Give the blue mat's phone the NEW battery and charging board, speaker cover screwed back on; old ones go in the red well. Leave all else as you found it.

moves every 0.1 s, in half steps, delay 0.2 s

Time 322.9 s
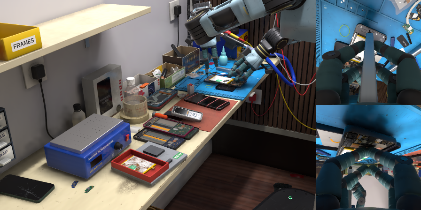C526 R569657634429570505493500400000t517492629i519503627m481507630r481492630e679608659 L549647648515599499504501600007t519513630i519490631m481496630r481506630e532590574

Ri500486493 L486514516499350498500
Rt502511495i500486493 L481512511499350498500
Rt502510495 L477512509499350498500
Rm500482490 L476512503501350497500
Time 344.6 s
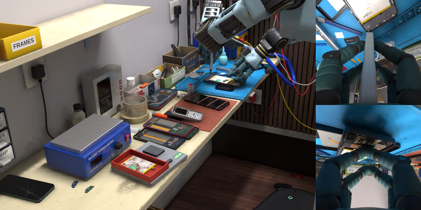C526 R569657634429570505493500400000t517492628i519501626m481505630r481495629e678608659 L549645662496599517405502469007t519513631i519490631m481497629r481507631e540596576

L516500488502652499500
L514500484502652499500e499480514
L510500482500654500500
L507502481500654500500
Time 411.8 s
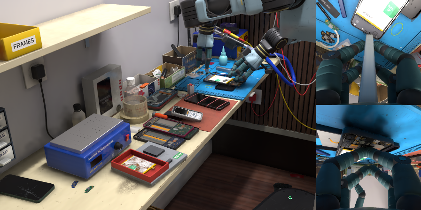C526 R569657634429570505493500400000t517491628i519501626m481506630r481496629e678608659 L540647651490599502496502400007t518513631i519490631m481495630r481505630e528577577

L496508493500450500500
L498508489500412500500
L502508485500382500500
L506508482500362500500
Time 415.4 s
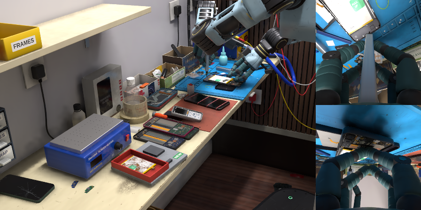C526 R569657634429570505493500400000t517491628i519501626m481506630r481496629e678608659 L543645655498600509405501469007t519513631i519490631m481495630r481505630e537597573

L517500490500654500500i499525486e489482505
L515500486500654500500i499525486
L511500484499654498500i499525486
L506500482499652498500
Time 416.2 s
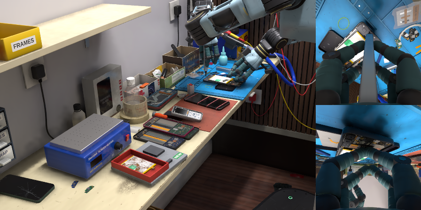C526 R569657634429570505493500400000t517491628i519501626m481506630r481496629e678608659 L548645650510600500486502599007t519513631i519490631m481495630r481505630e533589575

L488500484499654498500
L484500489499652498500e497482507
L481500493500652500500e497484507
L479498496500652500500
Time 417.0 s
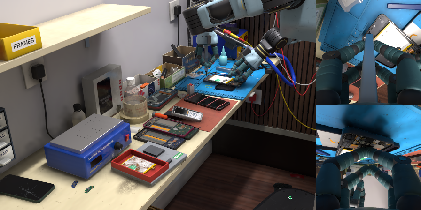C526 R569657634429570505493500400000t517491628i519501626m481506630r481496629e678608659 L543645646498600491600502495007t519513631i519490631m481495630r481505630e530582577

L486500516500652500500
L490500518500654500500
L493500519500646500500
L496504512500604500500
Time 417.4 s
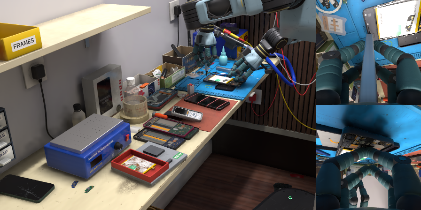C526 R569657634429570505493500400000t517491628i519501626m481506630r481496629e678608659 L540645648491600496560502420007t519513631i519490631m481495630r481505630e528579577

L499508505500556500500
L501514502500520500500
L500518500
L500514500
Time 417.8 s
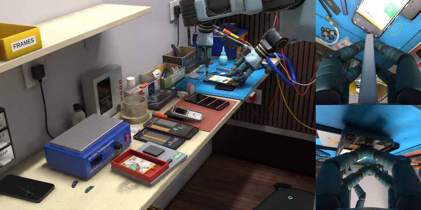C526 R569657634429570505493500400000t517491628i519501626m481506630r481496629e678608659 L539646651491600502499502400007t519513631i519490631m481495630r481505630e527576576

hold
hold
L498500501
L498492501
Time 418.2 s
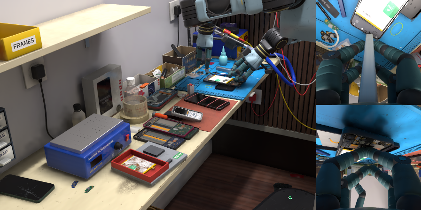C526 R569657634429570505493501400000t517491628i519501626m481506630r481496629e678608659 L540647651491600503496502400007t519513631i519490631m481495630r481505630e527577577

L498492501
hold
L497500499
L497504499
L497510499
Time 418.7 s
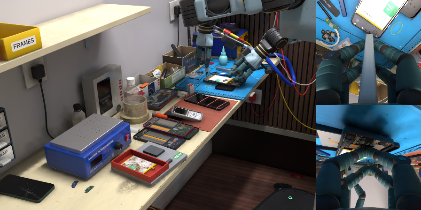C526 R569657634429570505493500400000t517491628i519501626m481506630r481496629e678608659 L539646651491600502497502400007t519513631i519490631m481495630r481505630e527576577

L500512500
L503510501501502502500
hold
L500508500
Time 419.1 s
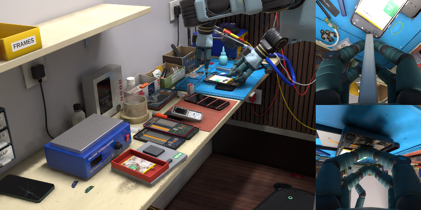C526 R569657634429570505493500400000t517491628i519501626m481506630r481496629e678608659 L539647651491600502497502400007t519513631i519490631m481495630r481505630e527577577

hold
hold
L498508497499476498500e504514500
L498508492499448498500
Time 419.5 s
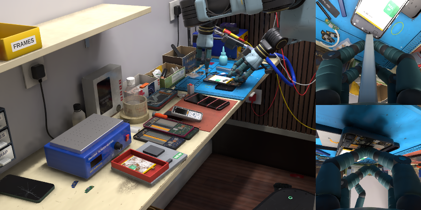C526 R569657634429570505493501400000t517491628i519501626m481506630r481496629e678608659 L539647651490599503496503400007t519513631i519490631m481495630r481505630e527577577

L499508487500410500500
L502508485498382501500
L506508482498362501500
L510508485498354501500
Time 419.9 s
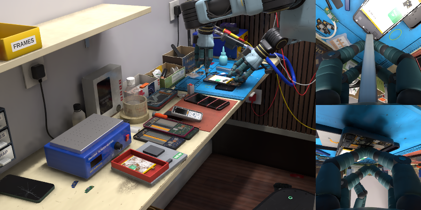C526 R569657634429570505493501400000t517491628i519501626m481506630r481496629e678608659 L539647650490600500527502404007t519513631i519490631m481495630r481505630e528578577

L512508486500352500500
L516508488500352500500
L517508494498350501500
L518508499498350501500
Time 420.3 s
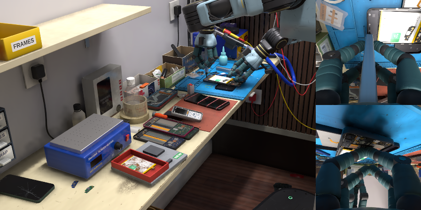C526 R569657634429570505493501400000t517491628i519501626m481506630r481496629e678608659 L541647647494600493589502454007t519513631i519490631m481495630r481505630e530581577

L518508503498350501500e513526499
L516508507498350501500e514530496
L515508510500352500500
L512508512500352500500
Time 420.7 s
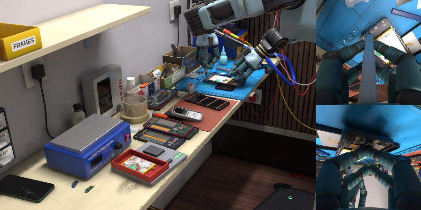C526 R569657634429570505493501400000t517491628i519501626m481506630r481496629e678608659 L545647646502600491593502536007t519513631i519490631m481495630r481505630e531584577

L509508515500352500500
L506508517499350498500
L503508520499350498500
L498510520499350498500
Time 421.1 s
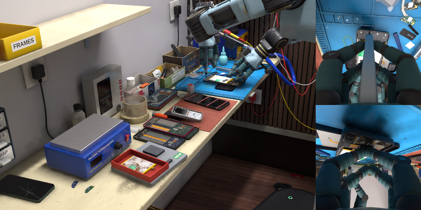C526 R569657634429570505493501400000t517491628i519501626m481506630r481496629e678608659 L548647648508600496535501594007t519513631i519490631m481495630r481505630e532588576

L493510519499350498500
L490510518499352498500e512528488
L486510516500352500500e514530489
L484510512500352500500
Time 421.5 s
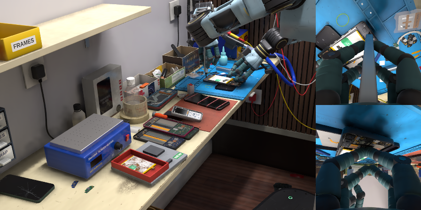C526 R569657634429570505493501400000t517491628i519501626m481506630r481496629e678608659 L548647652509600503453501588007t519513631i519490631m481495630r481505630e533591575

L480510510500350500500
L477508505502350499500
L477508500502350499500
L477508497502354499500
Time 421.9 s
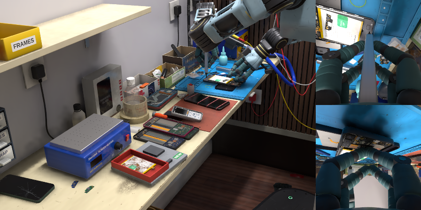C526 R569657634429570505493501400000t517491628i519501626m481506630r481496629e678608659 L546647654503600509403501523007t519513631i519490631m481495630r481505630e536595573

L481508495500374500500
L485508495500402500500
L490502495500438500500
L493494497500472500500
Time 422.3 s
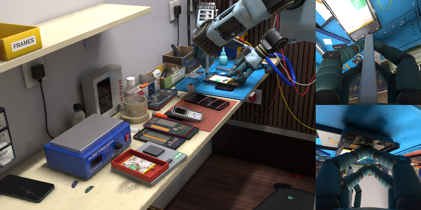C526 R569657634429570505493501400000t517491628i519501626m481506630r481496629e678608659 L542647654496599509415502448007t519513631i519490631m481495630r481505630e538598573

L498490501500512500500
L502488503500548500500
L510492505500590500500
L515496505500622500500
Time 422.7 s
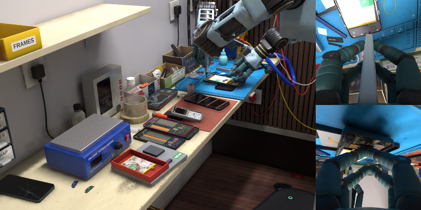C526 R569657634429570505493500400000t517491628i519501626m481506630r481496629e678608659 L541646654495600509422502437007t519513631i519490631m481495630r481505630e539599573

L518498503500642500500e487484501
L518500499500650500500
L519500493500652500500
L518500491500654500500
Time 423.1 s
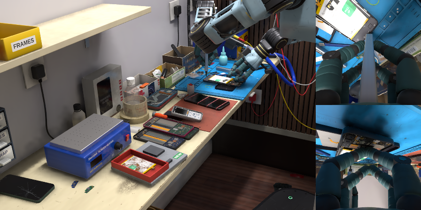C526 R569657634429570505493500400000t517491628i519501626m481506630r481496629e678608659 L544645655501600510400501500007t519513631i519490631m481495630r481505630e536596573

L515502486500654500500
L511500484499654498500
L506500480499652498500
L502500480499652498500
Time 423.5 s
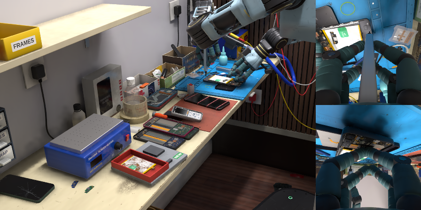C526 R569657634429570505493500400000t517491628i519501626m481506630r481496629e678608659 L548645653508600505436501577007t519513631i519490631m481495630r481505630e534592574

L498500478500652500500
L495500480500654500500
L490500480500654500500e495484508
L483500484499654498500
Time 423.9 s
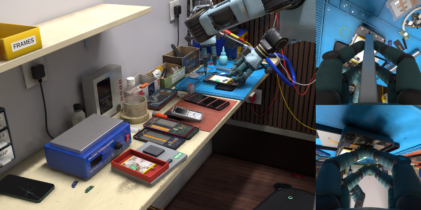C526 R569657634429570505493500400000t517491628i519501626m481506630r481496629e678608659 L548645649509600496519502598007t519513631i519490631m481495630r481505630e532588576

L480500486499652498500
L480498491500652500500
L482500494500652500500
L481500500500652500500
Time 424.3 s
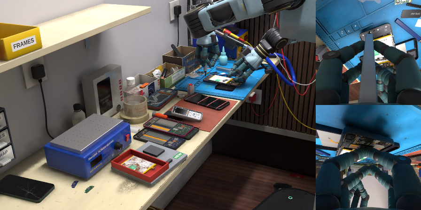C526 R569657634429570505493500400000t517491628i519501626m481506630r481496629e678608659 L545645646503599491588502548007t519513631i519490631m481495630r481505630e531585577

L480500503500652500500
L479498508500654500500
L481498511500654500500
L486500516498654501500
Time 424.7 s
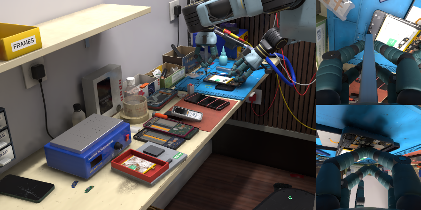C526 R569657634429570505493500400000t517491628i519501626m481506630r481496629e678608659 L541645646495600492593502464007t519513631i519490631m481495630r481505630e530581577

L490500518498652501500e492488495
L494502518500644500500t499485493i501526485
L498504513500604500500i501526485
L501508509500558500500i501525486
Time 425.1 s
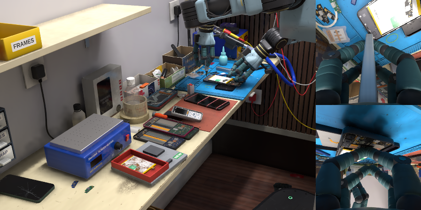C526 R569657634429570505493500400000t517491628i519501626m481506630r481496629e678608659 L539645650490599499531502405007t519513631i519490631m481495630r481505630e528578577

L500512504i501525486
L499516503i501525486
L500514500
hold
